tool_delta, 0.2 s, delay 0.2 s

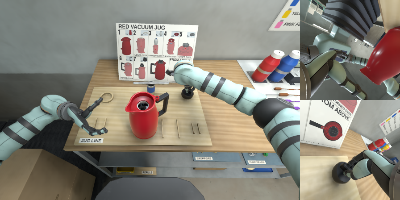R 196 508 457, 0 100 0, 79 0 62, 6, tips 13 30 105, 17 48 106, 2 48 105. L -152 378 237, 93 -21 29, -30 -3 95, 81, tips 13 22 96, 18 -101 97, 3 -101 98. Base. Head 0 48. Camera 1420, 0 79 61, 100 0 0

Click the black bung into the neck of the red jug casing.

R500493455500500495494t505532482i499476488m501489495 L500500500t499500500i500499500m500500500 B500500500
